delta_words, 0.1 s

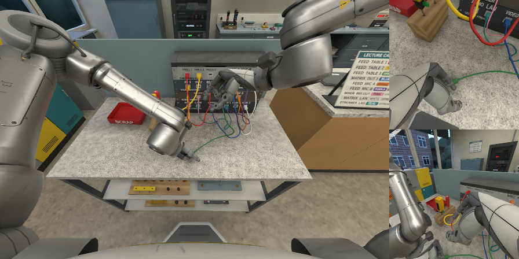R 46 247 337, -61 78 -13, -31 -9 95, 20, tips 14 25 134, 17 76 135, 7 46 80, -11 44 71. L -1 509 293, 67 73 -11, 50 -56 -65, 17, tips 15 -27 134, 16 -74 135, 7 -47 80, -11 -43 71. Base. Head 0 48. Camera 1412, 0 74 67, 100 0 0

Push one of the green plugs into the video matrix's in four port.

R left 1 down 2 near 2 ccw 2t500500500i500499500m500500500r500500500 L left 7 away 7 tipaway 0 open 1t500501500i499499500m500500500r500500500 B500500500 E500499
